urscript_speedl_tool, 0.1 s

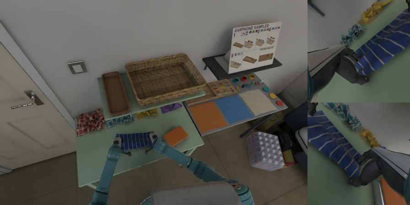R 55 1080 412, 0 100 2, -22 -2 97, 61, tips 15 9 125, 21 85 125, 4 85 125. L -178 1079 373, 0 100 3, 19 3 -98, 62, tips 15 -8 124, 21 -85 126, 4 -85 125. Base. Camera 1095, 5 81 58, 100 -6 0

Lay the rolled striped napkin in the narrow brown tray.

speedl(in_tool([0.001, -0.005, 0.000, 0.00, 0.00, 0.00]), a=5) # right
rq_move(106) # right
set_thumb([0.001, 0.042, 0.000]) # right
set_index([0.000, -0.031, -0.002]) # right
set_middle([0.000, -0.021, -0.001]) # right
speedl(in_tool([0.000, 0.000, 0.000, 0.00, 0.00, 0.00]), a=5) # left
rq_move(100) # left
set_thumb([0.000, -0.034, 0.000]) # left
set_index([-0.007, 0.020, -0.001]) # left
set_middle([0.000, 0.000, 0.000]) # left
set_base([0.000, 0.000, 0.00])
